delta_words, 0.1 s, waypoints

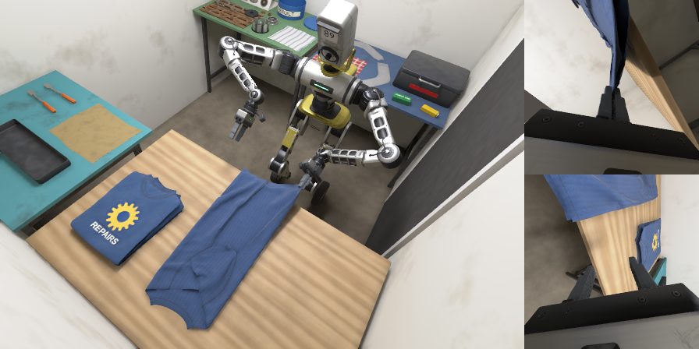R -48 932 898, -43 64 -64, -36 -77 -53, 61. L 253 985 680, -56 7 -83, 67 63 -39, 3. Base. Camera 1841, 7 80 60, 100 -8 0

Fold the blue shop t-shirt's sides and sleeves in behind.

R right 0 tipaway 0 L left 22 up 9 away 15 tipnear 9 cw 1 tipright 14 close 2 B500500500
